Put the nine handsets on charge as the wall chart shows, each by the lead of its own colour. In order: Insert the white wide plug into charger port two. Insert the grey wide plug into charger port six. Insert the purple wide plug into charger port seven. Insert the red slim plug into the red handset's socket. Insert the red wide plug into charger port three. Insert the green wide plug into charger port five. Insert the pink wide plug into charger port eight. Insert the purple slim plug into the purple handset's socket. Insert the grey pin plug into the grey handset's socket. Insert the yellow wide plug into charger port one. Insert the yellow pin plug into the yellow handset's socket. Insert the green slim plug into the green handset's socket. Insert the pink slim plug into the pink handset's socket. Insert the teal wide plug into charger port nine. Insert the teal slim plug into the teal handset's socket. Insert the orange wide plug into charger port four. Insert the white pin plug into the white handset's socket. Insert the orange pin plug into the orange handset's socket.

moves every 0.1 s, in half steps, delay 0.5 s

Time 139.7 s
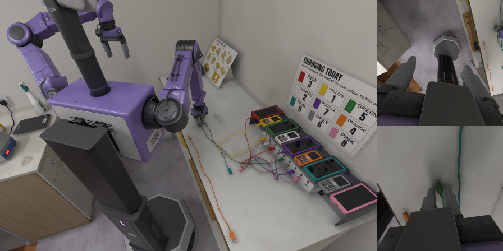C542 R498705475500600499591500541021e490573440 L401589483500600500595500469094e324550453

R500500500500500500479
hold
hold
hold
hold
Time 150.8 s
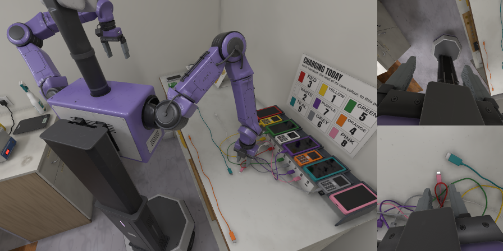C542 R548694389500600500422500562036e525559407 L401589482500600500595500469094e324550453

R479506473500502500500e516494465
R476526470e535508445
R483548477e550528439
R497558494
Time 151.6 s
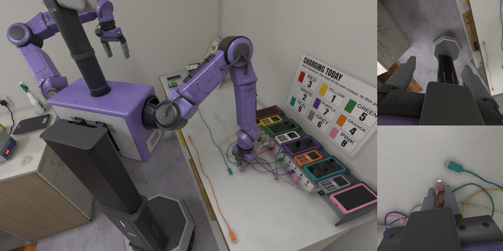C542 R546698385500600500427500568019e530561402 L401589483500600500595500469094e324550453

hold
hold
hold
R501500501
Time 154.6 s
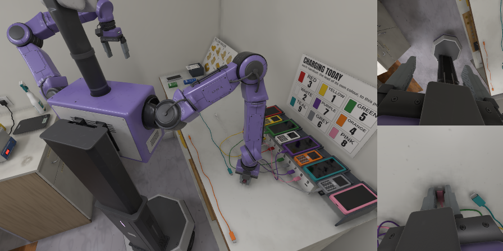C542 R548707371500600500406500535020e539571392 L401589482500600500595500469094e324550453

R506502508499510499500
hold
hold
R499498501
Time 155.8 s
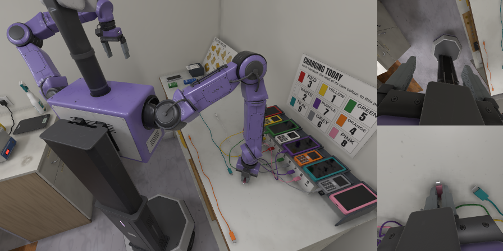C542 R549707374500600499410500543011e539570392 L401589482500600500595500469094e324550453

R497454449500494500500
R506442438501484501500
R523438429500472500500
R534438429500462500500
R543440429500454500500
R547440431500452500500
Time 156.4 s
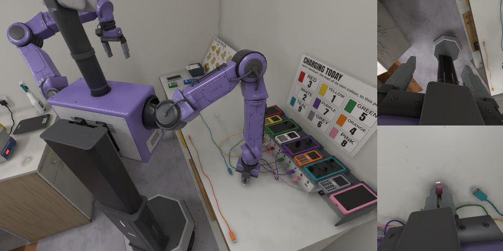C542 R548704371500600500409500542011e539569392 L401589483500600500595500469094e324550453

R545442432499452501500e496496504
R543446435499452501500e500498500
R534454446499458501500e500500497
R527466462500466500500e501498493
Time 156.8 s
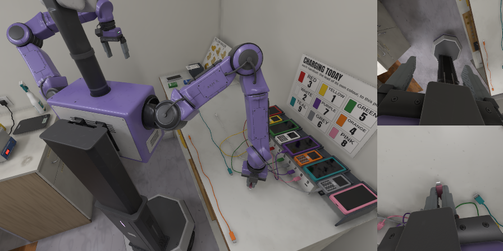C542 R552694359501600500404500527011e536564392 L401589482500600500595500469094e324550453

R514482477500478500500
R507492490
hold
hold
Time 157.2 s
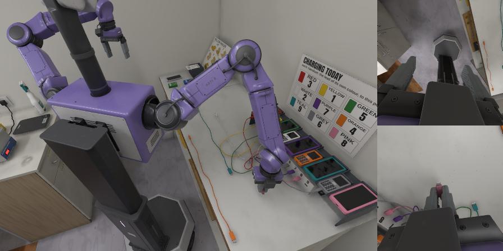C542 R560684348500600500400500499011e535563393 L401589482500600500595500469094e324550453

hold
R506486497500496500500
R511474494500490500500
R524468490500478500500
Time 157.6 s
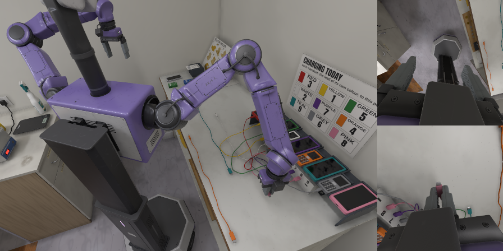C542 R562681344500600500401500486011e535563392 L401589482500600500595500469094e324550453

R533472487500466500500
R541478485500456500500
R545484483500450500500
R548490480500450500500
R550494482500450500500
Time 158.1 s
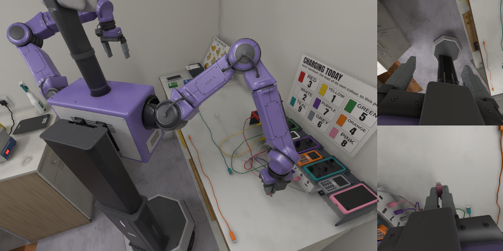C542 R563679344500600500401500483011e534562392 L401589482500600500595500469094e324550453

R550496482500450497500
R548498483500450497500
R548498483499450499500e516520479
R548498480500450500500e516522479
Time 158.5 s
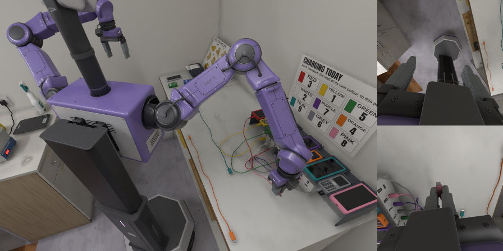C542 R570675341500600500409500459011e535562391 L401589482500600500595500469094e324550453

R548498480500450500500
R548500480500450500500
R548500480500450500500
R550500482500450500500
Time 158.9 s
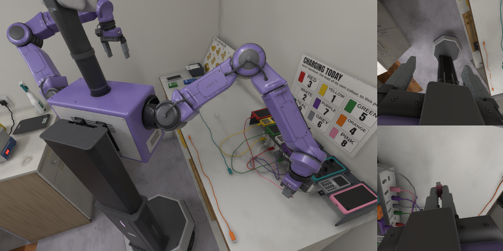C542 R578674338500600500425500434011e537564387 L401589482500600500595500469094e324550453

R548500480499448499500
R548500483499450499500
R548500483499450499500
R550500482500450500500
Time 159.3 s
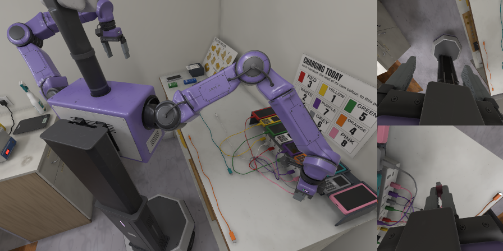C542 R586674335500600500447500415011e539567383 L401589482500600500595500469094e324550453

R548502483500450500500
R550504482500450500500
R548510486501450499500
R547514487501450499500
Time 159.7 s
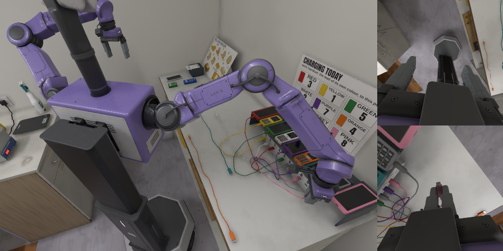C542 R595674332500600500474500403011e542571377 L401589482500600500595500469094e324550453

R544522490500456497500
R541528493499464499500
R534532497499478499500
R527530499
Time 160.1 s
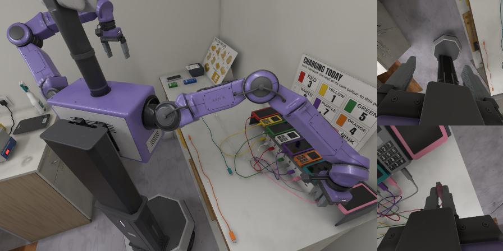C542 R603675329499600500503500400011e544576372 L401589482500600500595500469094e324550453

R517522500
hold
hold
hold
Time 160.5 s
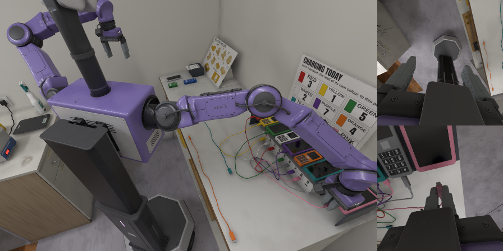C542 R610679327500600500528500404011e546584365 L401589482500600500595500469094e324550453

R503498503
R510500504
R514500506
R516500504
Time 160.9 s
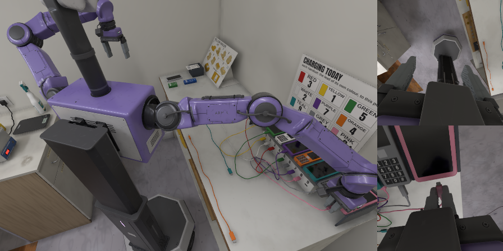C542 R613682327500600500530500405011e546589362 L401589482500600500595500469094e324550453

R513500504
R514500506
R520500509
R524500510
R525500509
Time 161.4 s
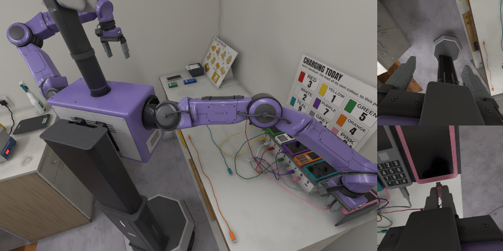C542 R614682328500600500530500405011e546591362 L401589482500600500595500469094e324550453

R521502507
R513502504501498496500
R501500501
R500500500
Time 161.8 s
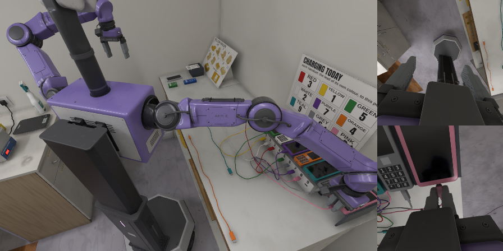C542 R615682328499600499530500405011e546593360 L401589482500600500595500469094e324550453

hold
hold
hold
hold
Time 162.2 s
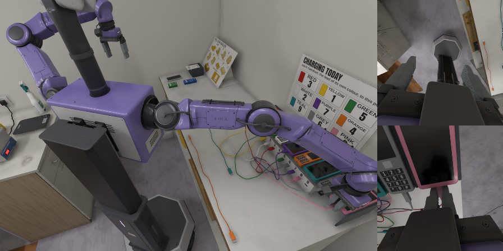C542 R617682329499600500530500405011e546595359 L401589482500600500595500469094e324550453

R501500501500500500510
R501500501500500500509
hold
hold
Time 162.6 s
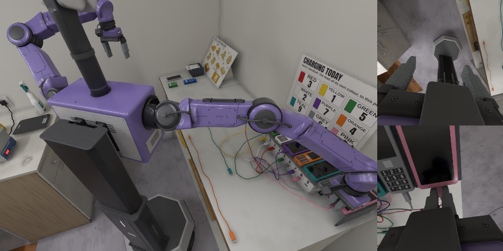C542 R617682329500600500531500405011e546593360 L401589482500600500595500469094e324550453

hold
hold
hold
R492484497
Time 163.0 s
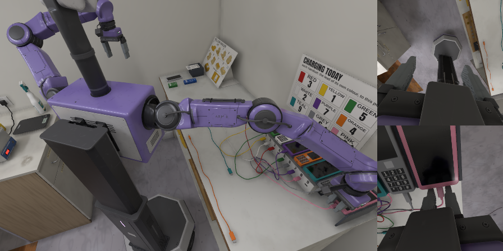C542 R617682329500600500531500405020e546594360 L401589482500600500595500469094e324550453

R479466496
R452456494500504500500
R425456498500510500516
R405468518500522500500
R395480542500534500500e474410579
R395492565500542503500
R397498575500546503500
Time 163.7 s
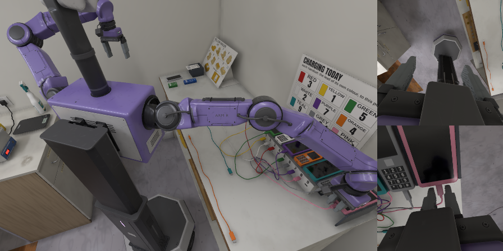C542 R616680329500600500531500405020e546591361 L401589482500600500595500469094e324550453

R398500582500548503500
R399502583501548501500
R398500582500548503500
R399502583501548501500
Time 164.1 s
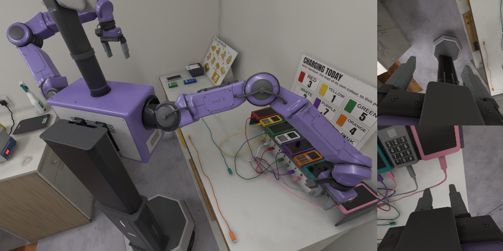C542 R602675331501600500521500402036e543575372 L401589482500600500595500469094e324550453

R399502583500548503500e449460568
R399502583501548501500e446462565
R399502583500548503500
R401500585501546501500
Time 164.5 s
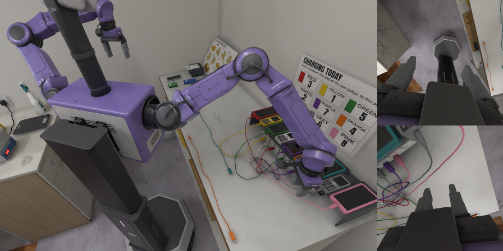C542 R586674344501600500494500400036e537564385 L401589482500600500595500469094e324550453

R401500585501546501500
R404500585501546501500
R407504588501548501500
R412512588501548501500e438484545
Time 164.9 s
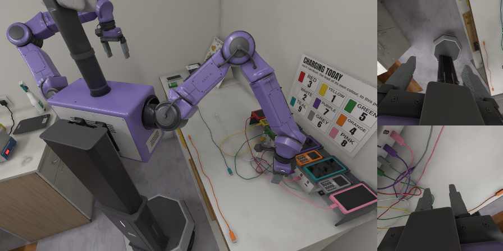C542 R569674358501600500467500406036e529556396 L401589482500600500595500469094e324550453

R425528578501548501500e462496535
R441544562501546501500e493508518
R456552541501546501500e525514497
R467558521501546501500e547520479
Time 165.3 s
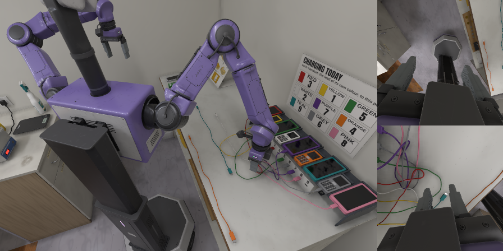C542 R553674372501600500443500418036e518550404 L401589482500600500595500469094e324550453

R475566508501548501500e568530463
R476574501500546500500e575544465
R482566499500540500500
R486552497500532500500
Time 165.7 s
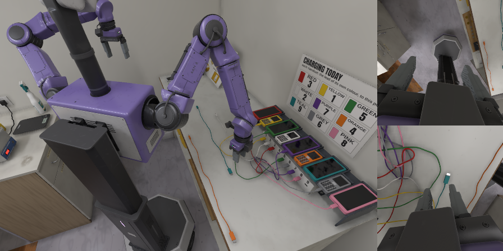C542 R540678385501600500422500437036e511548411 L401589483500600500595500469094e324550453

R493530499500520500500
hold
hold
hold
